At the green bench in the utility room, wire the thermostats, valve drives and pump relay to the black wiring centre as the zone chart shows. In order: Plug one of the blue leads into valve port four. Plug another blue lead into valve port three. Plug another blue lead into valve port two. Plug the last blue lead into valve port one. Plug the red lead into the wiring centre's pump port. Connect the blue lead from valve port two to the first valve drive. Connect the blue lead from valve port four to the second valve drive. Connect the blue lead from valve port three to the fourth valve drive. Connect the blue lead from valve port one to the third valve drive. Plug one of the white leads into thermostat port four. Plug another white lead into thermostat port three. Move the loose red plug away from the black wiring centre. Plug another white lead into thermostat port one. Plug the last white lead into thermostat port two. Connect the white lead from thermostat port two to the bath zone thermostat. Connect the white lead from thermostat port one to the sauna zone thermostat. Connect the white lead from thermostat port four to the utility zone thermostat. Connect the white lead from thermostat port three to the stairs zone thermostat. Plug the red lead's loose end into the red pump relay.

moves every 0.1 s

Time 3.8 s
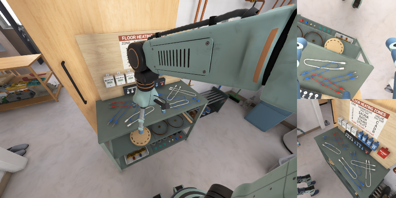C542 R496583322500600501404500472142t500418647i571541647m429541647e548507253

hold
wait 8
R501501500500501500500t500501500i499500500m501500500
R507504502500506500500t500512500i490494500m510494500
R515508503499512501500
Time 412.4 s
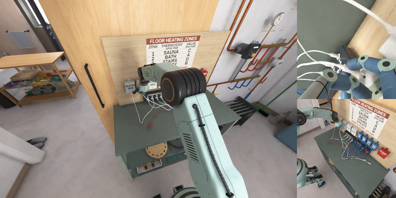C542 R487625413489593536474463589019t500528600i512504634m489505635e523540313

hold
hold
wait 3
R502502503500502500500
R503503506500503499500
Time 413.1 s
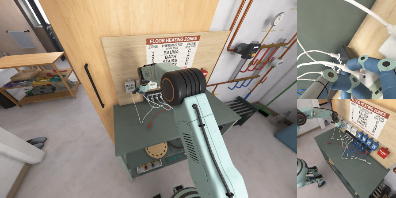C542 R487625413490593536475463589019t500527600i511504634m489505635e523540313

R504504507500504499500
R503504506500504500500
R502502504
hold
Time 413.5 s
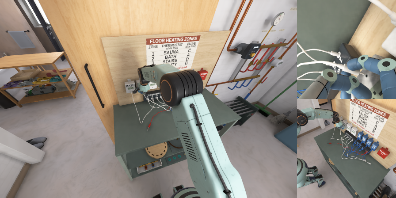C542 R489626415492593536479463590019t500528600i511504634m489505635e523543315

hold
hold
hold
hold
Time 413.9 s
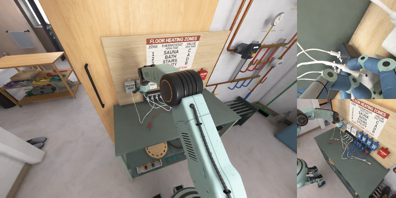C542 R489626416492593536479463590019t500527600i512504634m489505635e523543315

hold
hold
hold
hold
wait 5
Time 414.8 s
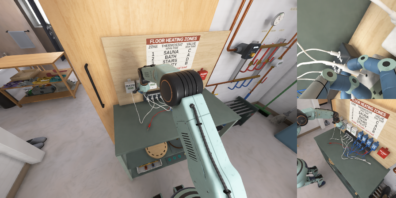C542 R489626416492593536479463590019t500527600i512504634m489505635e523543315

hold
hold
R499501501500505500500
R498502502500509500500
R498500503
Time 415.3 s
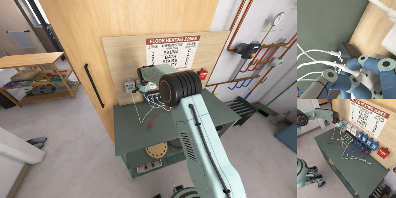C542 R489627416494593537485463592019t500528600i512504634m489505635e522544316

R498498504
R499495503500499500500
R500494501500497500500
R500493500501497500500
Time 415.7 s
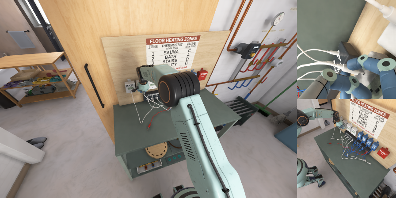C542 R488625417494593537484463592019t500528600i512503634m488504634e522544316

R500493500500497500500
R500495500500498500500
R500498501
hold
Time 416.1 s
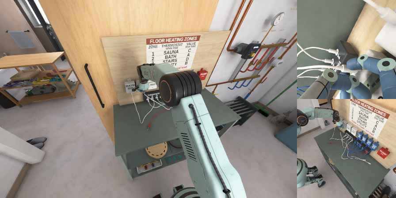C542 R488623417493593537482463591019t500527600i512503634m488504634e522543315

hold
hold
hold
hold
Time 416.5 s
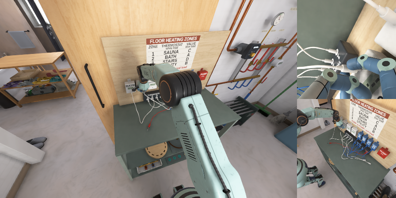C542 R488623417493593537482463591019t500528600i512503634m488504634e522543316

hold
hold
hold
hold
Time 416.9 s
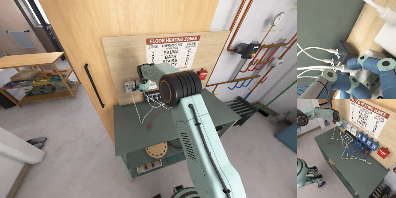C542 R488623417493593537482463591019t500527600i512503634m488504634e522543316

hold
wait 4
R499500501
R498500502
R498501504
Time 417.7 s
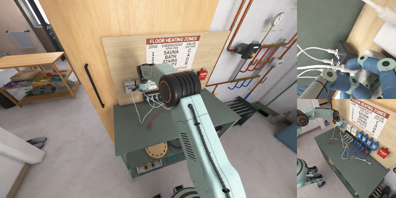C542 R488623417493593537482463591019t500528600i511503634m488503634e522544316

R499501505
R499500505
R499499504
R499499503
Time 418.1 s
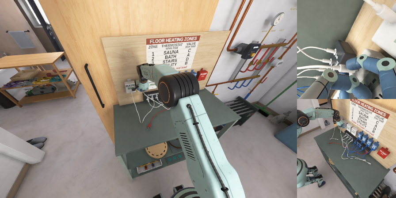C542 R488623419493593537482463591018t500527600i511502634m488502634e522545317

hold
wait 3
Rt500500501
Rt500501502
Rt500501503
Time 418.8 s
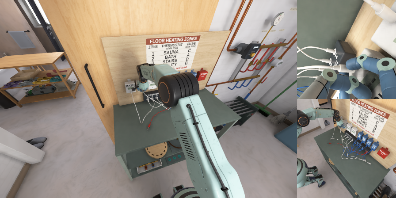C542 R488623419493593537482463591019t500528601i511502633m488502634e522546317

hold
Rt500500498
Rt500499497
Ri491500501m509500501
Ri489499497m510499498
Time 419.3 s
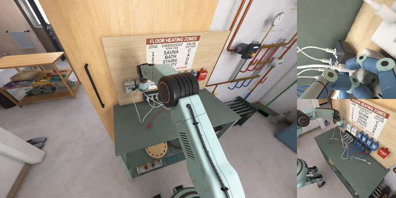C542 R488623419493593537482463591018t500528600i511501635m488502636e522546317

hold
Rt500500501m511500496
hold
Rt500501502m510500496
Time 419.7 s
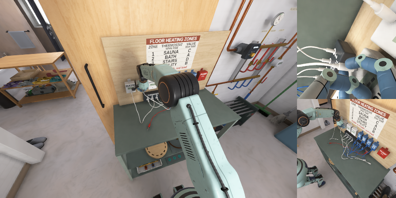C542 R488623419493593537482462591017t500528600i511500636m489501636e522546317

Rt500501502
hold
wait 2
R498501501
hold
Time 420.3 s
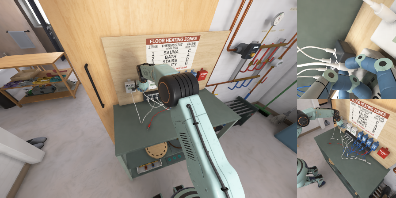C542 R487623419493593537482462591018t500529602i511500636m488500636e522546317

R499501502
R500502503t500498498
R501500503t500496500
R501499504
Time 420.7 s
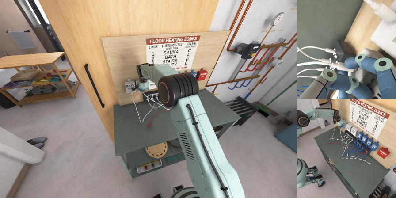C542 R488623420493593537482462591017t500527601i511499636m489500636e522546318

R500498503t500500501
R499497502t500502500i489503495m509502497
R498499502t500502497
R499501501
